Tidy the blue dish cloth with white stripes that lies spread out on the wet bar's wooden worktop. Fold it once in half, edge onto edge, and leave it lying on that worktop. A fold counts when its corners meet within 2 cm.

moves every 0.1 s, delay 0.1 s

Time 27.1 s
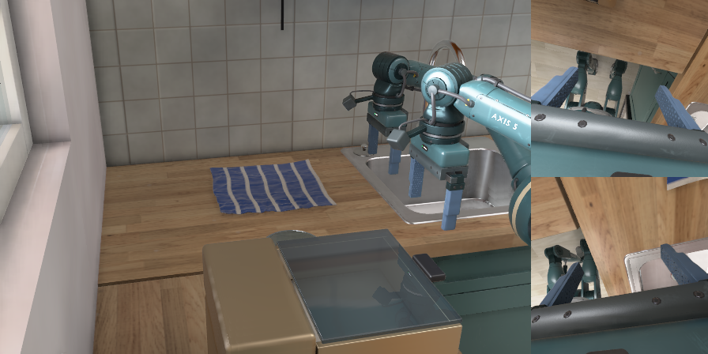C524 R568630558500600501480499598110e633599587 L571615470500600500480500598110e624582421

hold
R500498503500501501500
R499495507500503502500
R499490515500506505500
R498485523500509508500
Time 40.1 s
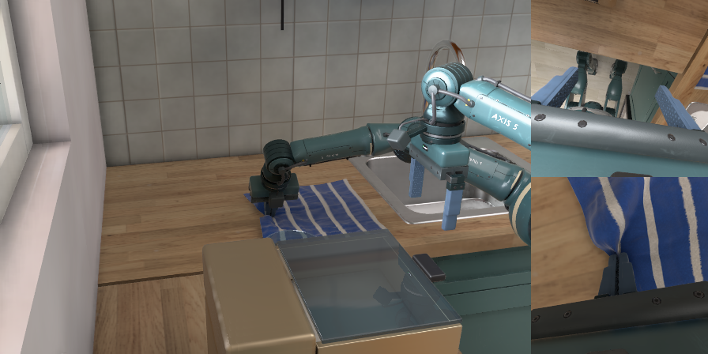C524 R505669572492588546599500517002e584613552 L571615470500600500480500598110e624582421

R515485504498500499500
R521484505497500500500
R528486506497501500500
R534491508496501499500
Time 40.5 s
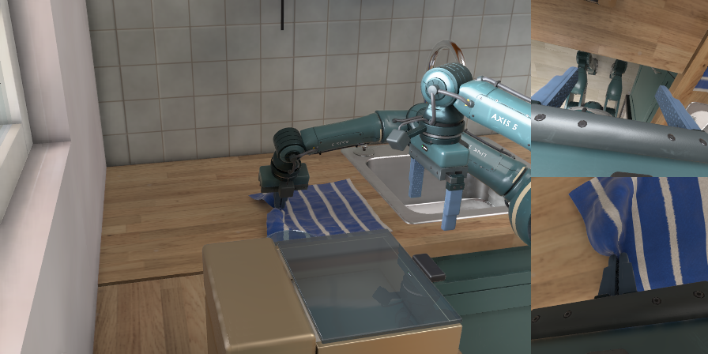C524 R512664574492590543599500517002e589607557 L571615470500600500480500598110e624583421

R536495508496500498500
R537498509496500498500
R537499508496500499500e531500533
R537500508495500499500
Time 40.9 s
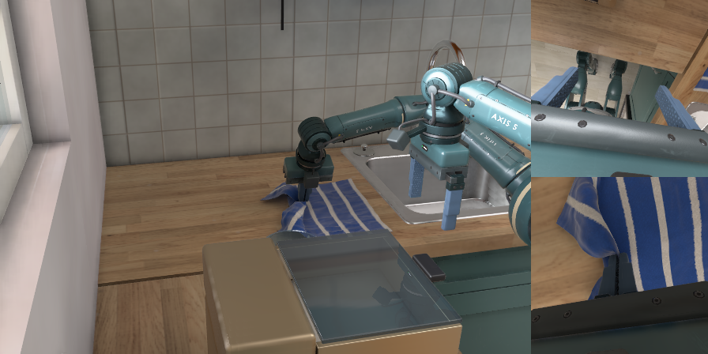C524 R527662577494592538599500517002e602602570 L571615470500600500480500598110e624583421

R537500509496501499500
R536500509496501499500
R534503508496500498500
R532507507496500498500
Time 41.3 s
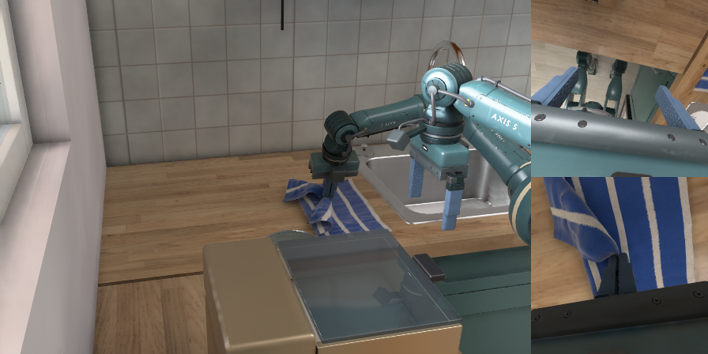C524 R543662580494595532599501517002e616605584 L571615470500600500480500598110e624582421

R529509507497501499500
R524508505498501499500
R518507504498500499500
R511505503
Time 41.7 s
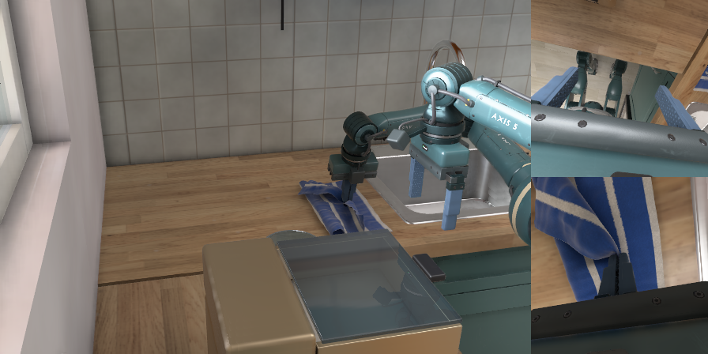C524 R555666583495596527599500517002e628616594 L571615470500600500480500598110e624582421

R506502502
R502500500
hold
hold
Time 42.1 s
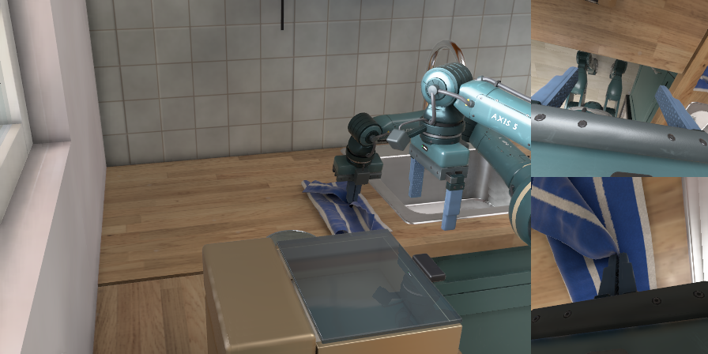C524 R556666583496596527599500517002e629618595 L571615470500600500480500598110e624582421

R499500500500500500528
hold
R500500500
hold
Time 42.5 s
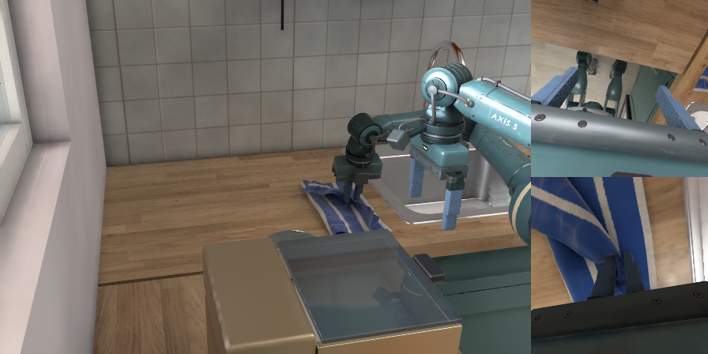C524 R556666583496596527599500517019e629618595 L571615470500600500480500598110e624582421

hold
hold
hold
R500497500e499502500
R500492500
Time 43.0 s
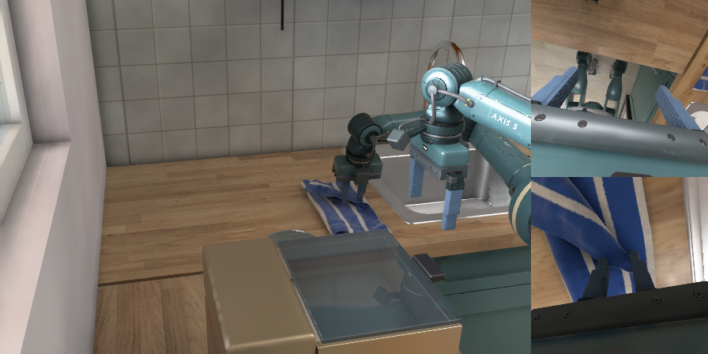C524 R556666583496596527599500517030e629618595 L571615470500600500480500598110e624582421

R500487500
R500482500
R500485500
R500492500
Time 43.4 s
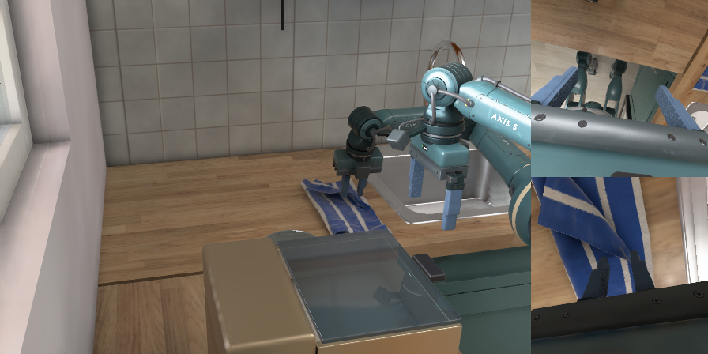C524 R556661583496596527599500517030e629616594 L571615470500600500480500598110e624583421

hold
hold
R499501500500500500482
R497501500498500500500
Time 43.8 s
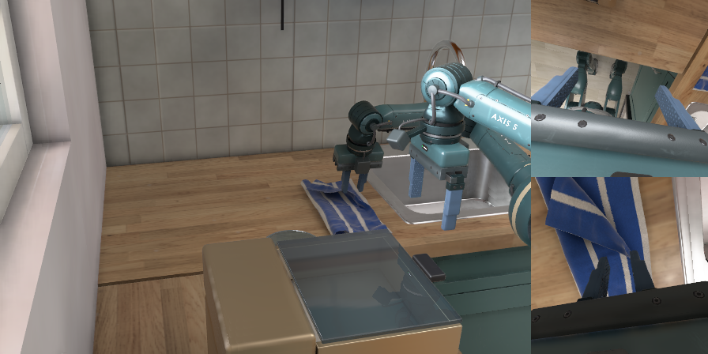C524 R556659583496596527599500517029e629615594 L571615470500600500480500598110e624583421

R493501500495500499500
R487503500490500498500
R482504500487500498500
R480505500485500498500
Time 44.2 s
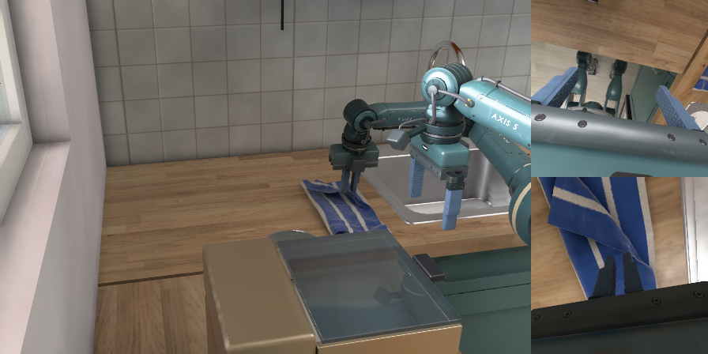C524 R553660583497598520599499516012e627614593 L571615470500600500480500598110e624583421

R481507500486500498500
R487515501491500499500
R496521504496500500500
R507517515
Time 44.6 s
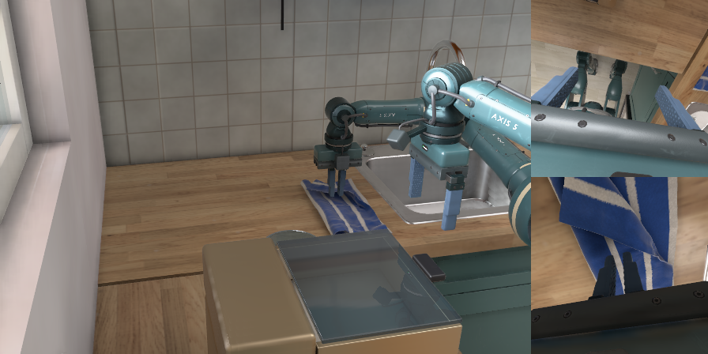C524 R546664583501600501599499516012e620613590 L571615470500600500480500598110e624583421

R514508526
R512502533
R508499537
R507498538
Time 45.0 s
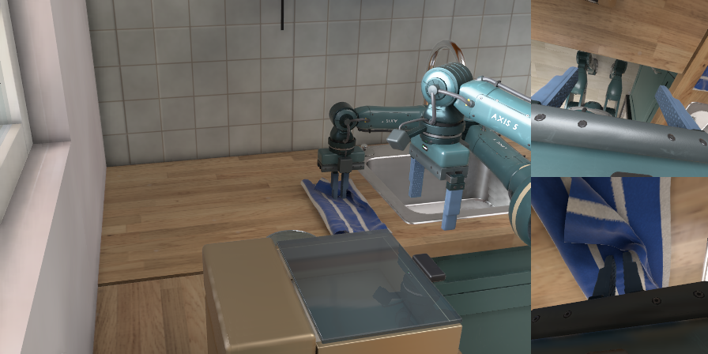C524 R550668593500600500599500517012e625619594 L571615470500600500480500598110e624583421

R508498538
R511498538
R514499537
R517500535e508518506
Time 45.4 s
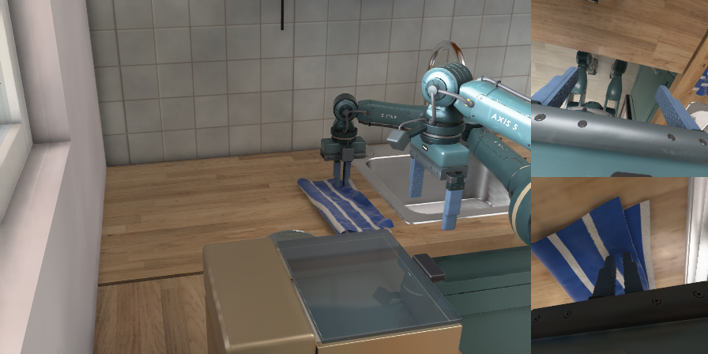C524 R554668609500600500599500516012e627622596 L571615470500600500480500598110e624583421

R519500532e509521506
R515492523
R509483513
R505481506
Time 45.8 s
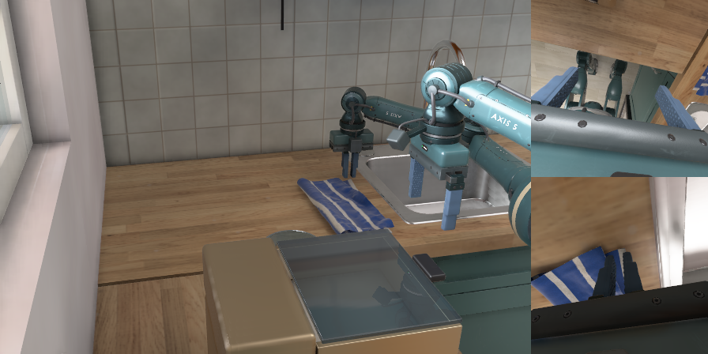C524 R561665623500600499599500517012e629627597 L571615470500600500480500598110e624583421

R502487503
R500494501
hold
hold
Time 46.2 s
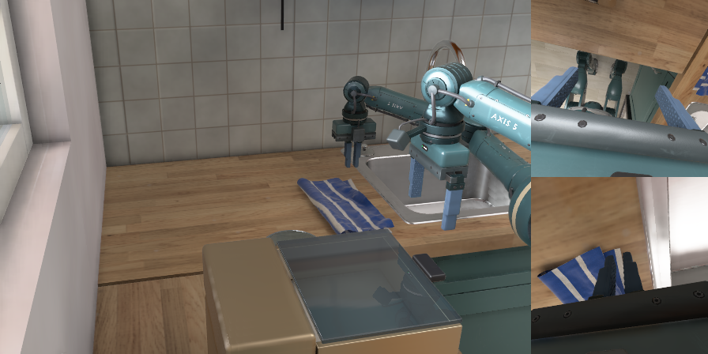C524 R562661624501600500599499516012e629625597 L571615470500600500480500598110e624583421

R500500500
R500500499
R502499495
R504499490
R504499486e509510503
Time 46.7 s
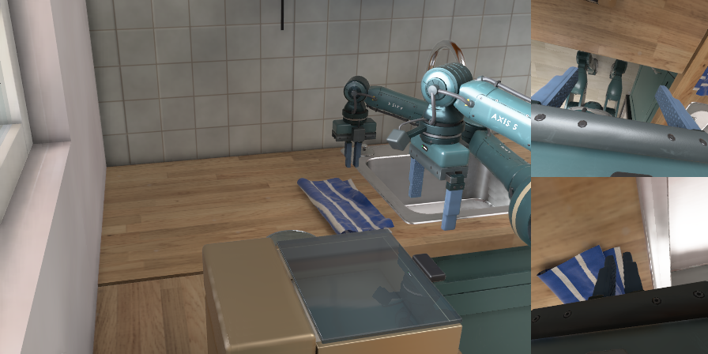C524 R562660623501600500599499516012e630625597 L571615470500600500480500598110e624583421

R504498485e507510503
R505497485500499500500e505515503
R505499486e502518503
R504498483500499500500e506506502
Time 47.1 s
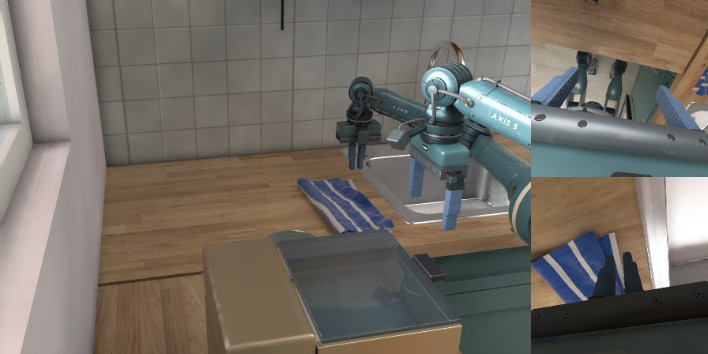C524 R564659617500600500599500517012e632631599 L571615470500600500480500598110e624582421

R505497476e517483501
R508496470e523471500
R510498465499499500500e523469498
R511500459e522469496
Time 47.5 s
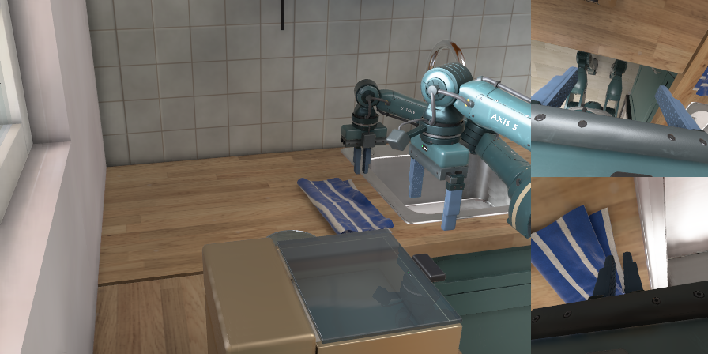C524 R566659607500600501598500518012e638627599 L571615470500600500480500598110e624583421

R512502454e518474495
R512502451
R512503451
R512502452
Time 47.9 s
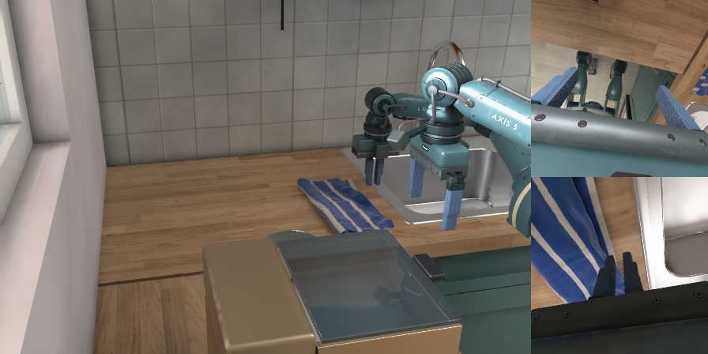C524 R571659588500600501598500519012e645616598 L571615470500600500480500598110e624583421

R511502455
R510502460
R508502465
R506501472
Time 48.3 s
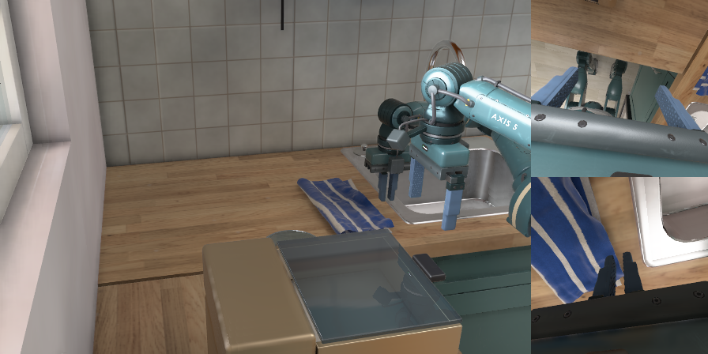C524 R576660570499600501598501519012e646616597 L571615470500600500480500598110e624583421

R505501479
R504501485
R502500491
R501500496
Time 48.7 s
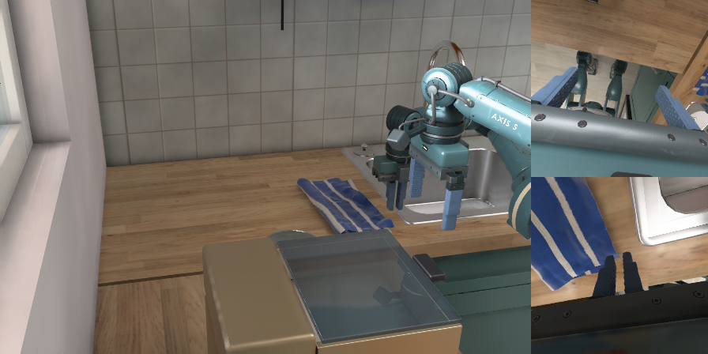C524 R579661560499600500598501519012e643616597 L571615470500600500480500598110e624583421

hold
hold
R500505500
R501510501
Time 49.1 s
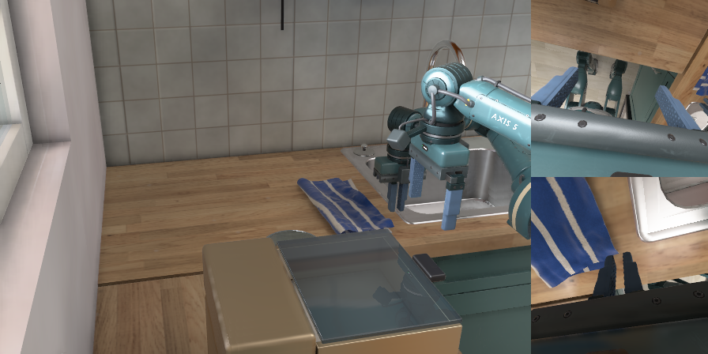C524 R579661559499600500598501519012e643616597 L571615470500600500480500598110e624583421

R501514502500500499500
R501515502
R501513501
R501508501
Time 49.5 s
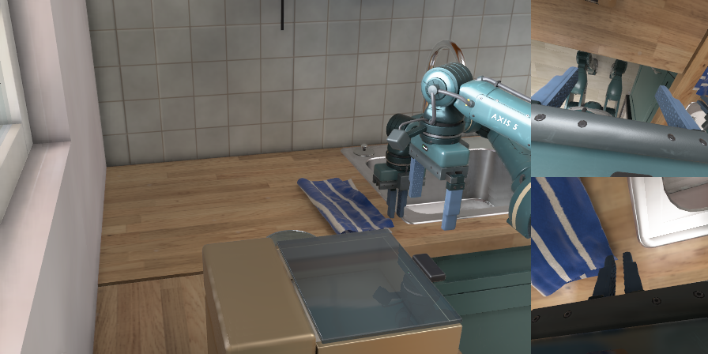C524 R579666559500600500598500519012e643617598 L571615470500600500480500598110e624583421

R501504501
hold
R500500500
hold
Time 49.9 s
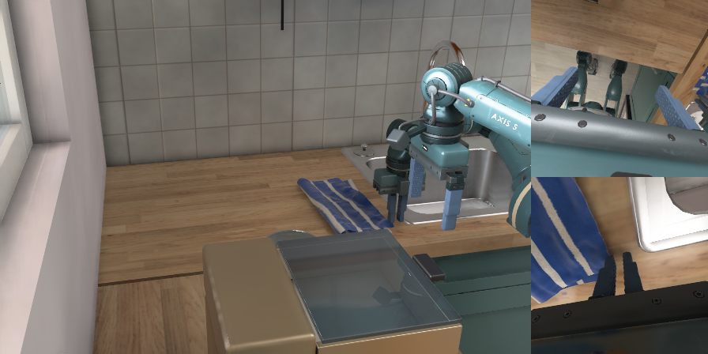C524 R580668560500600500598500519012e644617598 L571615470500600500480500598110e624583421

hold
R500501500
R500503500
R500505500
R500506500
R500506500
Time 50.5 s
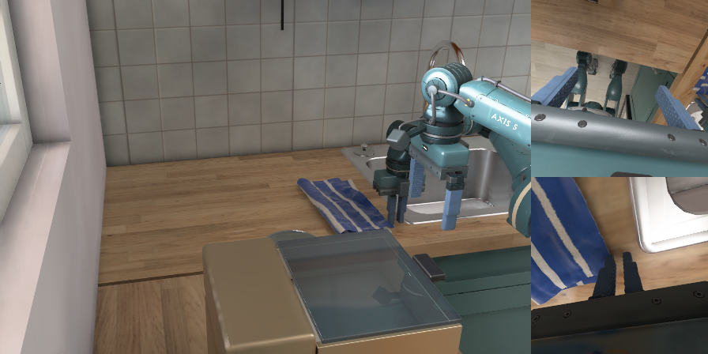C524 R580670560500600500598500519012e644617598 L571615470500600500480500598110e624583421

R500505500
R500505500
R500507500
R500500500
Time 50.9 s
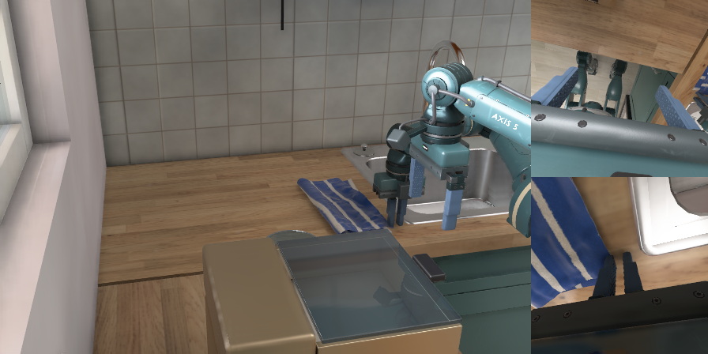C524 R579671560500600500598500519012e644617598 L571615470500600500480500598110e624583421

hold
hold
hold
hold
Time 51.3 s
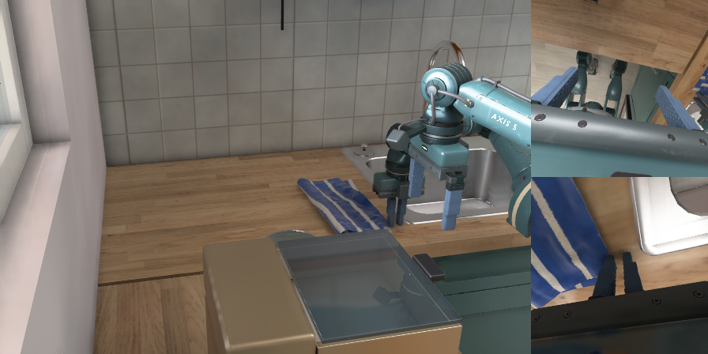C524 R579671560500600500598500519012e644617598 L571615470500600500480500598110e624583421

hold
R500501496
R500501492
R501501490
R501501490
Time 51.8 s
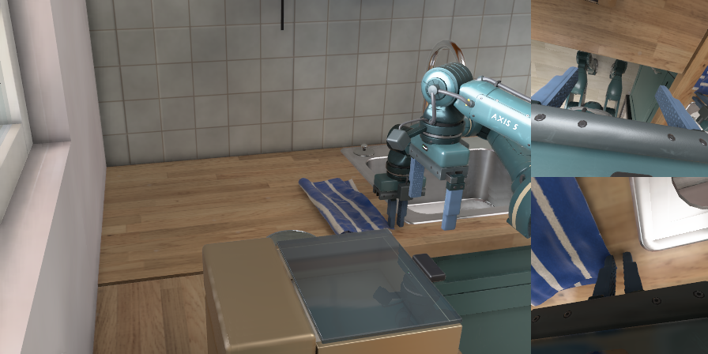C524 R579671557500600500598500519012e643618598 L571615470500600500480500598110e624583421

R500501490
R500501491
R500501495
hold
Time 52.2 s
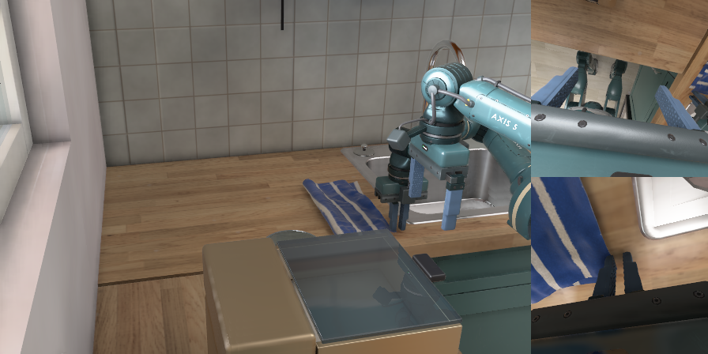C524 R580671554500600500598500519012e640620598 L571615470500600500480500598110e624583421

hold
R500494500
R499486500
R498478503
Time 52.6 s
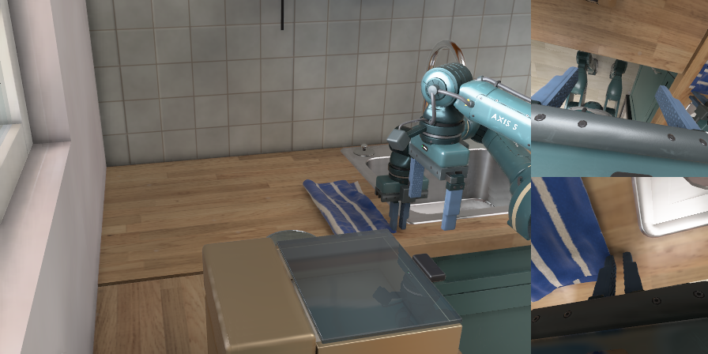C524 R580669553500600500598500519012e640620598 L571615470500600500480500598110e624583421

R495475509500499500500
R488482524
R481493538500498500500
R477499546500497500500e501496499
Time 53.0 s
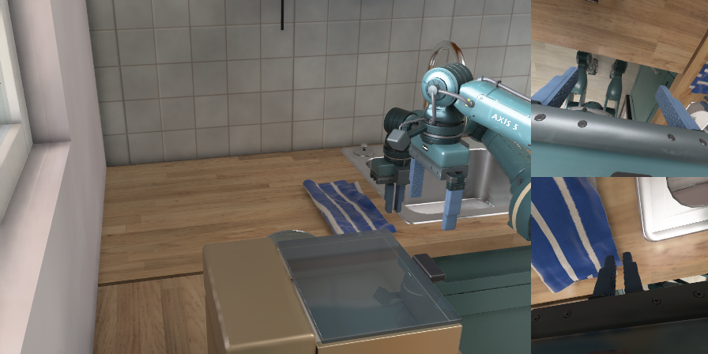C524 R576661561500600500598500520012e640620598 L571615470500600500480500598110e624583421

R476500549500497500500e499491497
R475500549501498500500e494496498
R475501549501498501500
R477501545501497501500
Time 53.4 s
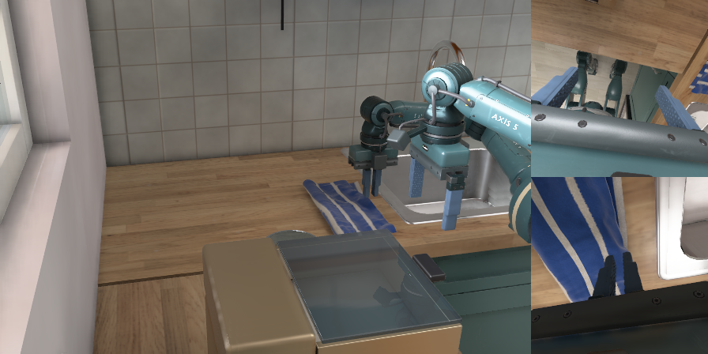C524 R565661584500600499597500524012e637619597 L571615470500600500480500598110e624582421

R480501540
R483500533501498500500
R486500527
R490500518500499501500
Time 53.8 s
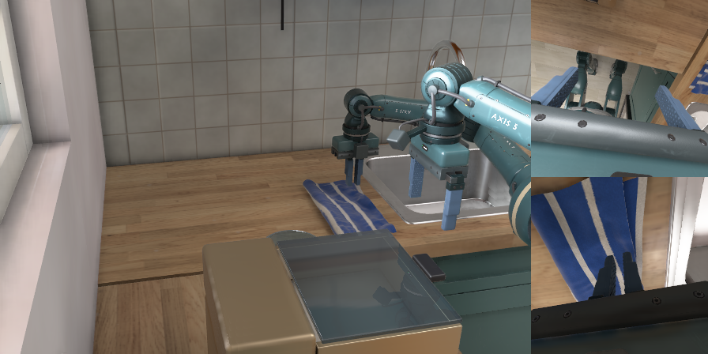C524 R558661598501600500596499527012e631618596 L571615470500600500480500598110e624582421

R493500511500499501500
R496499506
hold
hold
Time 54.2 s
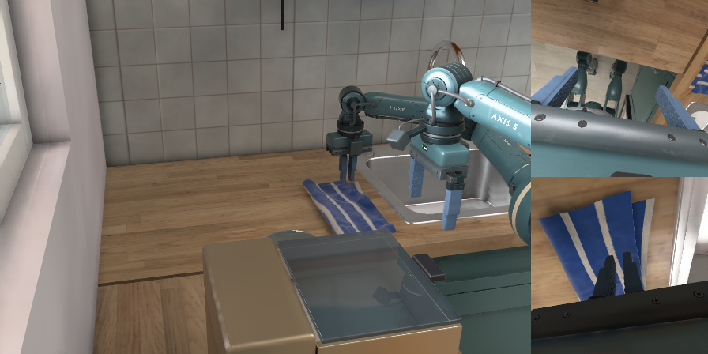C524 R556661602500600500596500528012e630617595 L571615470500600500480500598110e624582421

hold
R500505500500500500524
R501510501
R501513501
R501512501
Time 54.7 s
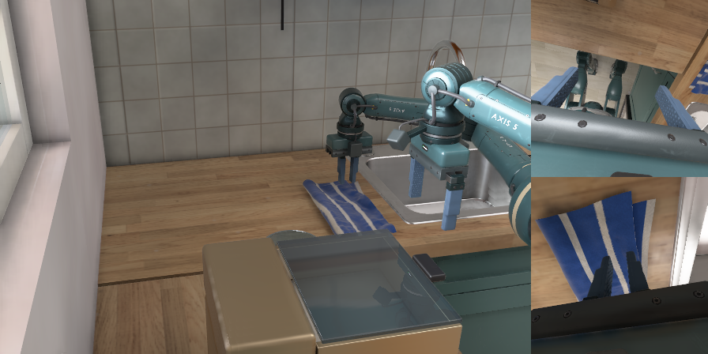C524 R556663602500600500596500528025e630618595 L571615470500600500480500598110e624582421

R501512501
R500512501
R500512501
R501510502
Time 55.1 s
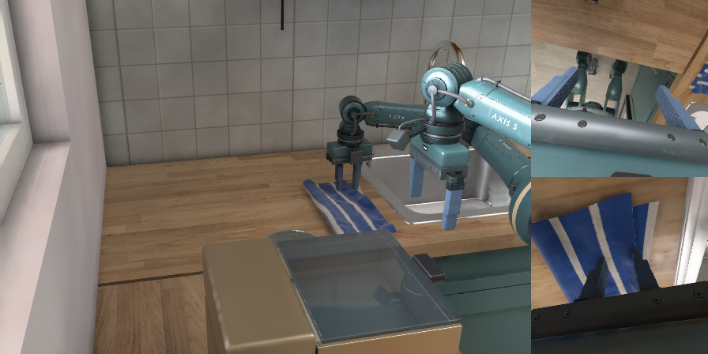C524 R556668602500600500596500528036e631621597 L571615470500600500480500598110e624582421

R501505501
hold
hold
hold
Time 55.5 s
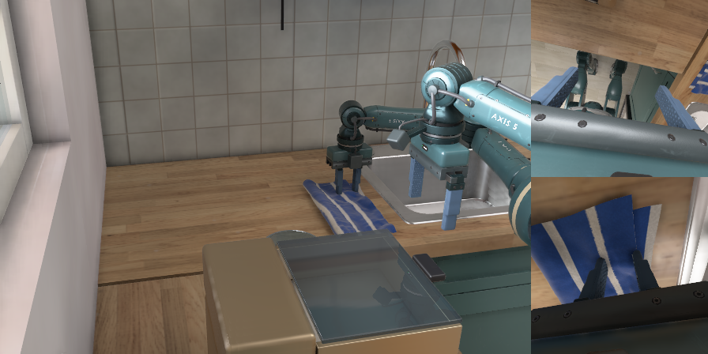C524 R556671602500600500596500528036e631623597 L571615470500600500480500598110e624582421

R500500500501500500464
hold
hold
hold
hold
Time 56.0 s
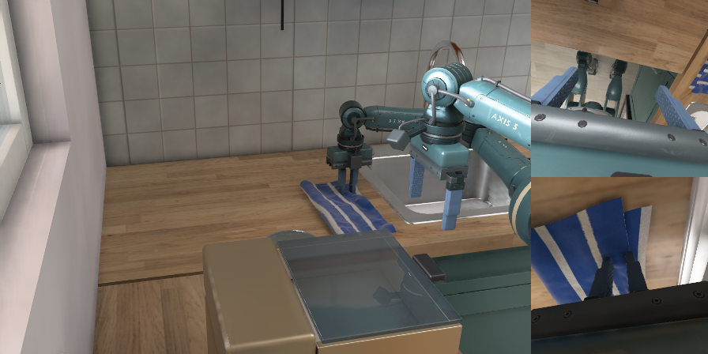C524 R556671602500600501596500528014e631623597 L571615470500600500480500598110e624582421

hold
hold
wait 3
R500495500
R500488500499500500500
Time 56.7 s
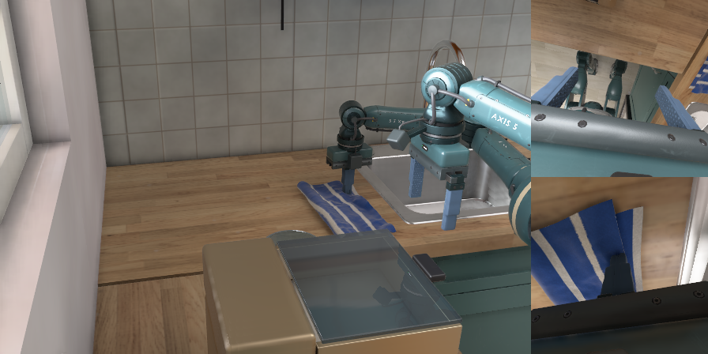C524 R556671602500600501596500528000e631623597 L571615470500600500480500598110e624582421

R501480497
R502477493
R506483484500498500500
R509492475500496500500
